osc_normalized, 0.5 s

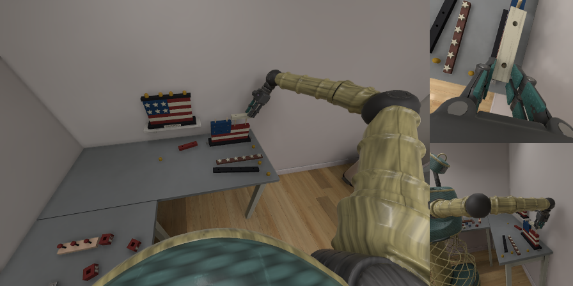R 871 -407 226, 1 42 -91, 100 -3 0, 30. Base. Head -12 44. Camera 131 -18 726, 71 -15 -69, -20 -98 0

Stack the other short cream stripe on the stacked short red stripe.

[0.005, -0.002, -0.268, 0.000, 0.000, 0.000, 1.00, 0.000, 0.000, 0.000, 0.000, 0.000]
